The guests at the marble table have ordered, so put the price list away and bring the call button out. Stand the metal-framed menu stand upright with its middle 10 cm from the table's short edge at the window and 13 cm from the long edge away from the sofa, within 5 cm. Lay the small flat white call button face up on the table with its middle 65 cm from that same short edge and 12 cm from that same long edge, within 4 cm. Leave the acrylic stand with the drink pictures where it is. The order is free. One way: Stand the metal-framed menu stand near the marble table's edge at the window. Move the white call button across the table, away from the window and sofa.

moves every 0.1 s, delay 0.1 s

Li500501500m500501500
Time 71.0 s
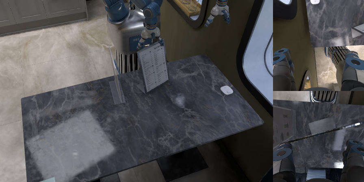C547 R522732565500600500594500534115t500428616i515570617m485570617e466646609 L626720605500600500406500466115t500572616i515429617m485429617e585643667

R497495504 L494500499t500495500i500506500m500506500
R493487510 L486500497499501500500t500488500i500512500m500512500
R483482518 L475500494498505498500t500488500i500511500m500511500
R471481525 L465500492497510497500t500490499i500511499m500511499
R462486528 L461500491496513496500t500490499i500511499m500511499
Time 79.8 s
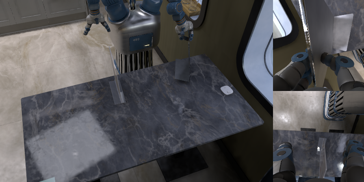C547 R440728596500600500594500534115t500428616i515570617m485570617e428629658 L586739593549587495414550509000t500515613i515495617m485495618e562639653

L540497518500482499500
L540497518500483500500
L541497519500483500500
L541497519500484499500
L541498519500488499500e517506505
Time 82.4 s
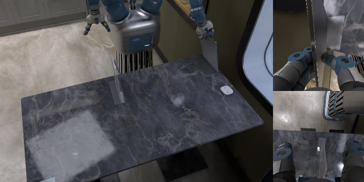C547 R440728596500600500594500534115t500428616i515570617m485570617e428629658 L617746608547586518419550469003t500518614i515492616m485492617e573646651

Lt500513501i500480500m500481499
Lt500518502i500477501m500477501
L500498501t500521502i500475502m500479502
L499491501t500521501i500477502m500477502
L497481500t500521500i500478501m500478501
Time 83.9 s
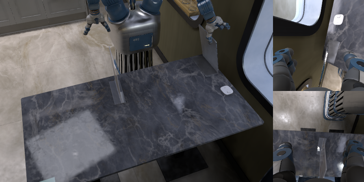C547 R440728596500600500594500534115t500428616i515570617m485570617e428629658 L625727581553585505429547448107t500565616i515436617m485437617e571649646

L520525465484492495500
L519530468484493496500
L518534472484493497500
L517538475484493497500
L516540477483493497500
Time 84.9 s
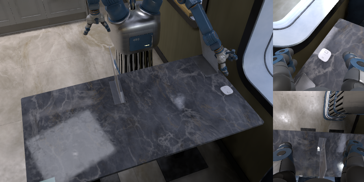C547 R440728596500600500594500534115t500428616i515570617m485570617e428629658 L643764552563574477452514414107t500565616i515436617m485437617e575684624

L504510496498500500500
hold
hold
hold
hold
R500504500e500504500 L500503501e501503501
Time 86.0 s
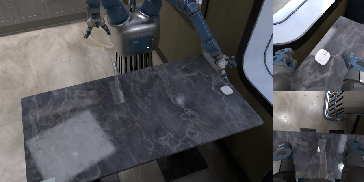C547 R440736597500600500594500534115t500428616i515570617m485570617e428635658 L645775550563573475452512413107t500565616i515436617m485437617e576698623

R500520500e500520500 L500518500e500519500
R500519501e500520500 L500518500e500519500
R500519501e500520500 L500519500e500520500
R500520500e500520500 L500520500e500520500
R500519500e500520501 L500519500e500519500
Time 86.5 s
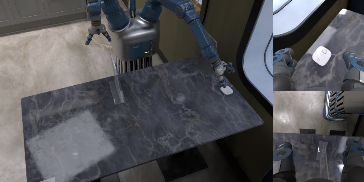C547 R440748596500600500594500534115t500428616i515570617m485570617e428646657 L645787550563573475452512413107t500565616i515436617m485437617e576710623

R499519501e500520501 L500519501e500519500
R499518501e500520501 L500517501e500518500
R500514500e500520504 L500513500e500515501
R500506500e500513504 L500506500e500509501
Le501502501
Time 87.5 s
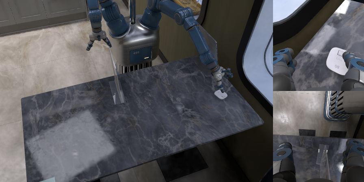C547 R440758596500600500594500534115t500428616i515570617m485570617e428659658 L645797550563573475452512413107t500565616i515436617m485437617e576720623

hold
L493500495500502500500t500498500i500501500m500501500
L487499490500504500500t500494500i500505500m500505500
L483499488501509500500
L483499488501514500500i500505500m500504500
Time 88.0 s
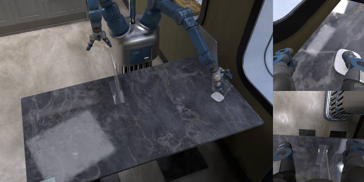C547 R440758596500600500594500534115t500428616i515570617m485570617e428659658 L642797548562573473449512415104t500563616i515437617m485438617e575720623

L484499488500516500500t500497501i500502501
L484498488500516500500t500491501i500507501m500507501
L483499487500516500500t500499500i500501500m500501500
L483499487500516500500
L486499489500513499500t500504499
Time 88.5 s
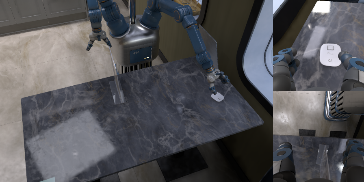C547 R440758596500600500594500534115t500428616i515570617m485570617e428659658 L633797541552573457427513433089t500555617i515444618m485444618e575716623

L488499491500509499500
L492500495500505500500
hold
hold
hold
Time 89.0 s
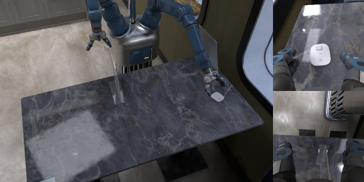C547 R440758596500600500594500534115t500428616i515570617m485570617e428659658 L627797537546573450418514445094t500559616i515442618m485443617e575715624

hold
L503508497t500494500i500504500m500505500
L505516494
L506521492i500504500
L506520492i500502500
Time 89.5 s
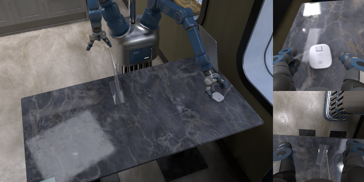C547 R440758596500600500594500534115t500428616i515570617m485570617e428659658 L629801535546573450418513445087t500555616i515445618m485446617e576720623

L504516494t500492500i500506500m500507500
L503510496t500500501i500502500m500501500
L501505498t500501500
L501502500
Lt500503500
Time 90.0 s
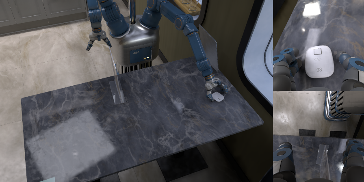C547 R440758597500600500594500534115t500428616i515570617m485570617e428659658 L631807533546573449418513444080t500551616i515448618m485449617e578731623

Lt500503500
Lt500498500i500502500m500503500
Lt500491500i500508500m500509500
Lt500488500i500512500m500512500
Lt500488500i500512500m500512500
Lt500499500i500501500m500501500
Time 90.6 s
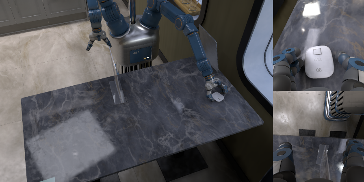C547 R440758596500600500594500534115t500428616i515570617m485570617e428659658 L631807533546573449418513445071t500547616i515454618m485455617e578731623

Lt500496500i500503500m500503500
Lt500496499m500503499
Li500503499
Lt500495499i500503499m500504499
Lm500504500
Li500502500m500505500
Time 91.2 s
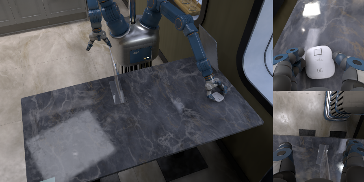C547 R440758596500600500594500534115t500428616i515570617m485570617e428659658 L631808533546573449418513444059t500542615i515461617m485459617e578731623

L498501501
L491500503501501500500t500496500
L483500505501502501500
L472500507503504502500
L464500508506508504500
L461501509509511506500
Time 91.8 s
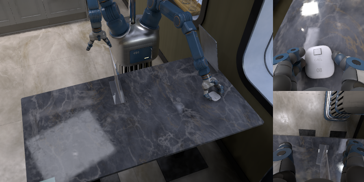C547 R440758596500600500594500534115t500428616i515570617m485570617e428659658 L624807534543575449416513448058t500541616i515462617m485458618e575725622

L459501510510513506500i500501500m500507499
L458501510510515506500e512487510
L457501510509515505500e511490509
L458502510508515504500
L458502510508515503500
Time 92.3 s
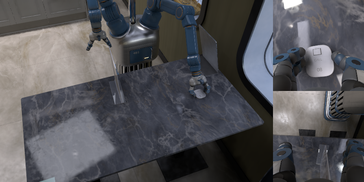C547 R440758596500600500594500534115t500428616i515570617m485570617e428659658 L601807539523586455405511472057t500540616i515463617m485458618e578715626

L457502510508515503500
L456502510507515502500
L457502510506514501500
L456502510505514501500
R500500500 L457502511505515501500
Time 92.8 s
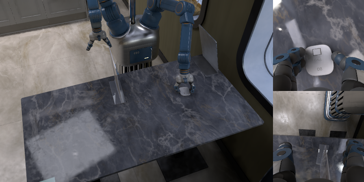C547 R440758596500600500594500534115t500428616i515570617m485570617e428659658 L577807544508592462400509501057t500540616i515463617m485458617e577710627

L457502511504515500500
L458502510503515500500e492497497
L456502510503515500500e492499496
L457502510503514500500e490499496
L457502511502514500500e488499495
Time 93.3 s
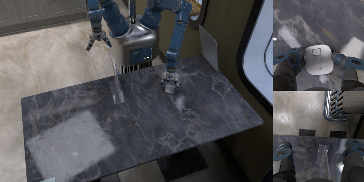C547 R440758596500600500594500534115t500428616i515570617m485570617e428659658 L554808550497595468405508530057t500540616i515463617m485458617e572707625

L457502511502515500500
L457502510501515500500
L457502510501514500500
L456502511501514500500
L456502511500515500500
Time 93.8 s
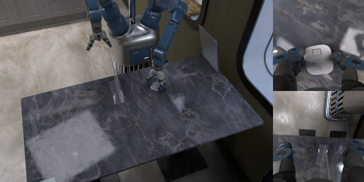C547 R440758596500600500594500534115t500428616i515570617m485570617e428659658 L530808556490595472417507555057t500540616i515463617m485458617e564706623

L456502511500514500500
L454502511500511500500e481503494
L453502511500509500500
L456502511
L461502509
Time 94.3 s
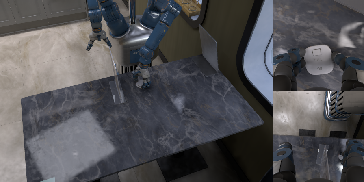C547 R440758596500600500594500534115t500428616i515570617m485570617e428659658 L506808562484596475432507573057t500540616i515463617m484458617e554706620

L471502506
L481502504
L490502502
hold
Lm502506499
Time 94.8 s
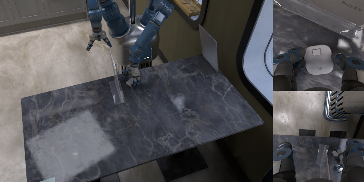C547 R440758596500600500594500534115t500428616i515570617m485570617e428659658 L492808565484596476433507574057t500540616i515463617m484458617e543705619

hold
L500501499m501505500
L500500499t500499500m500502500
L500498499500500500500t500501500i500499500m499500500
L500498499t500502500i500498500m500499500
Lt500502500i500497500m500498500
Lt500503500i500497500m500497500
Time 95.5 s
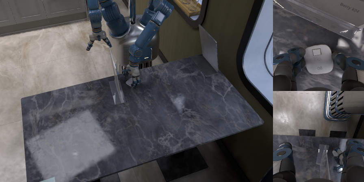C547 R440758596500600500594500534115t500428616i515570617m485570617e428659658 L492807565483596476433507574058t500541616i515462617m484458618e543705619

Lt500506500i500493500m500494500
Lt500512500i500487500m500489500
L500499500t500516500i500483500m500485500
L500494500t500516500i500483500m501485500
L500487500m501491499
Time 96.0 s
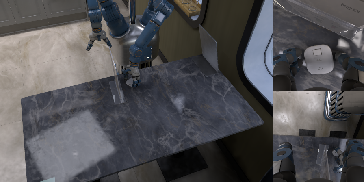C547 R440758596500600500594500534115t500428616i515570617m485570617e428659658 L492807565483596476433507574079t500551616i515451617m484448618e543705619

L500477501
L501468503
L502461505
L503459508e514478514
L503463510
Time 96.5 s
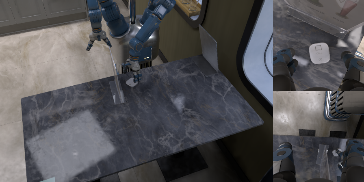C547 R440758596500600500594500534115t500428616i515570617m485570617e428659658 L492793566483596476433507574100t500562616i515440617m485439617e547696623

L504469510
L502476509
L502484506
L501492503
hold
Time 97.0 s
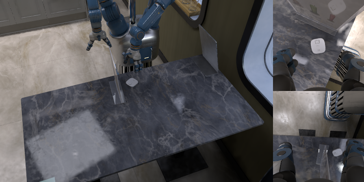C547 R440758596500600500594500534115t500428616i515570617m485570617e428659658 L494777571483596476433507574100t500562616i515440617m485439617e552687630

hold
hold
hold
hold
hold
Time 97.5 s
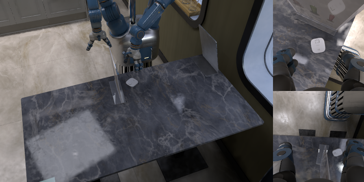C547 R440758596500600500594500534115t500428616i515570617m485570617e428659658 L494777571483596476433507574100t500562616i515440617m485439617e552687630

L500500500
hold
hold
hold
hold
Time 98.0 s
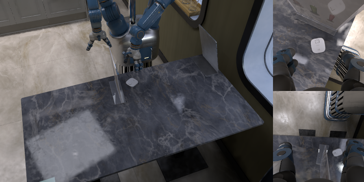C547 R440758596500600500594500534115t500428616i515570617m485570617e428659658 L494777571483596476433507574100t500562616i515440617m485439617e552687630

done
